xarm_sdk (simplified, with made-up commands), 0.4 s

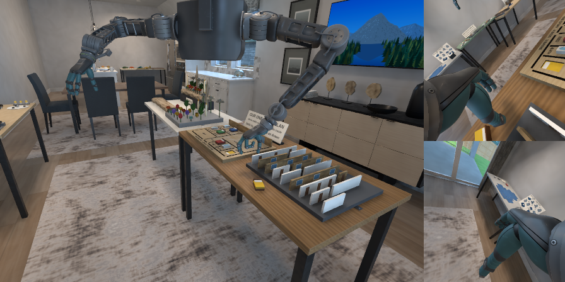R 391 -471 1207, 0 0 -100, 100 -1 0, 96, tips 15 -12 123, 21 106 124, 4 106 125, -13 107 122. L 236 262 942, 0 -1 -100, -33 94 -1, 66, tips 15 -6 124, 23 -87 125, 6 -87 125, -10 -40 66. Base. Camera 1198 328 1366, -90 -24 -37, -26 97 2
right.set_servo_cartesian([390.6, -471.3, 1206.6, 180.0, 0.0, 89.6])
right.set_gripper_position(850)
right.move_thumb(15.0, -12.0, 123.1)
right.move_index(21.1, 105.7, 124.2)
right.move_middle(4.0, 106.3, 125.3)
right.move_ring(-12.5, 106.7, 121.6)
left.set_servo_cartesian([235.7, 262.0, 941.6, -179.2, 0.0, -160.8])
left.set_gripper_position(588)
left.move_thumb(15.1, -5.8, 124.2)
left.move_index(23.4, -87.0, 125.2)
left.move_middle(6.0, -87.5, 125.4)
left.move_ring(-9.8, -40.4, 65.8)
base.move(0.0, 0.0, 0.0)

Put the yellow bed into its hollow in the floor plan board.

right.set_servo_cartesian([390.8, -471.5, 1206.8, 180.0, -0.1, 89.6])
left.set_servo_cartesian([326.6, 307.9, 931.9, -179.3, 0.1, -163.0])
left.set_gripper_position(589)
left.move_thumb(15.1, -5.5, 124.3)
left.move_index(23.5, -87.1, 125.9)
left.move_middle(6.0, -87.9, 125.3)
left.move_ring(-9.8, -40.6, 66.0)
base.move(0.2, -0.2, 0.0)
